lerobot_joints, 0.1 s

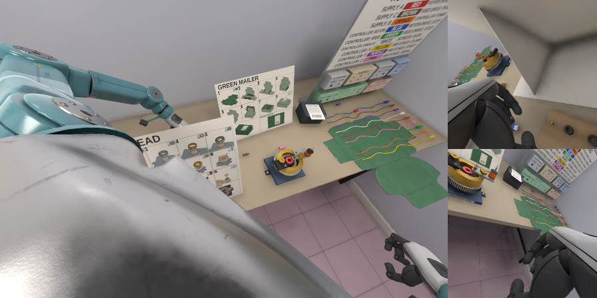R joints 8 84 -44 131 23 -41 60, 340 -329 162, 0 0 -100, 98 20 0, 16, tips 16 25 107, 17 69 107, 6 43 74. L joints 26 85 -67 89 137 -43 -104, 290 445 99, -1 0 -100, -34 94 0, 19, tips 16 -23 106, 17 -70 108, 6 -44 75. Torso joints 432. Base. Head 39 58. Camera 86 43 674, 41 33 -85, 63 -78 0
{"right_j1.pos": 7.7, "right_j2.pos": 84.4, "right_j3.pos": -43.6, "right_j4.pos": 130.7, "right_j5.pos": 23.4, "right_j6.pos": -41.1, "right_j7.pos": 60.2, "right_grip.pos": 17, "right_thumb_x.pos": 16.4, "right_thumb_y.pos": 25.3, "right_thumb_z.pos": 106.5, "right_index_x.pos": 17.1, "right_index_y.pos": 69.2, "right_index_z.pos": 107.4, "right_middle_x.pos": 6.3, "right_middle_y.pos": 43.4, "right_middle_z.pos": 74.1, "left_j1.pos": 26.3, "left_j2.pos": 84.9, "left_j3.pos": -67.1, "left_j4.pos": 89.1, "left_j5.pos": 137.5, "left_j6.pos": -43.1, "left_j7.pos": -103.7, "left_grip.pos": 19, "left_thumb_x.pos": 16.5, "left_thumb_y.pos": -23.4, "left_thumb_z.pos": 106.3, "left_index_x.pos": 17.2, "left_index_y.pos": -70.1, "left_index_z.pos": 107.9, "left_middle_x.pos": 6.2, "left_middle_y.pos": -44.0, "left_middle_z.pos": 74.9, "t1.pos": 431.6, "forward.pos": 0.0, "left.pos": 0.0, "turn_left.pos": 0.0, "pan.pos": 39.0, "tilt.pos": 58.3}

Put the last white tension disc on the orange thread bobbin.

{"right_j1.pos": 7.7, "right_j2.pos": 84.4, "right_j3.pos": -43.6, "right_j4.pos": 130.7, "right_j5.pos": 23.4, "right_j6.pos": -41.1, "right_j7.pos": 60.2, "right_grip.pos": 16, "right_thumb_x.pos": 16.4, "right_thumb_y.pos": 25.3, "right_thumb_z.pos": 106.6, "right_index_x.pos": 17.7, "right_index_y.pos": 68.6, "right_index_z.pos": 107.4, "right_middle_x.pos": 6.3, "right_middle_y.pos": 43.3, "right_middle_z.pos": 73.8, "left_j1.pos": 20.0, "left_j2.pos": 85.8, "left_j3.pos": -68.5, "left_j4.pos": 83.5, "left_j5.pos": 147.2, "left_j6.pos": -44.8, "left_j7.pos": -120.2, "left_grip.pos": 20, "left_thumb_x.pos": 16.4, "left_thumb_y.pos": -23.6, "left_thumb_z.pos": 106.6, "left_index_x.pos": 17.0, "left_index_y.pos": -70.1, "left_index_z.pos": 107.7, "left_middle_x.pos": 6.2, "left_middle_y.pos": -44.0, "left_middle_z.pos": 74.9, "t1.pos": 431.6, "forward.pos": 0.0, "left.pos": 0.1, "turn_left.pos": 0.0, "pan.pos": 39.0, "tilt.pos": 58.2}
